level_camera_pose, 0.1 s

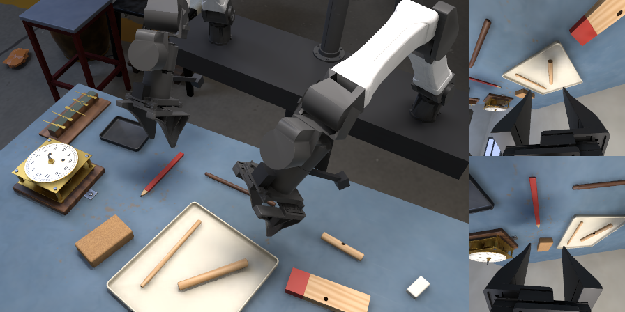R -151 666 641, -21 81 -54, 79 -18 -58, 60. L 55 662 436, -54 81 -22, 38 0 -93, 60. Camera 789, 0 75 66, 100 0 0
R462666410479581446579482442060 L514666359446581478538500407060

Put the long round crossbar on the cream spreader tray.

R462666410479581445579482442060 L517665361446582479538501407060
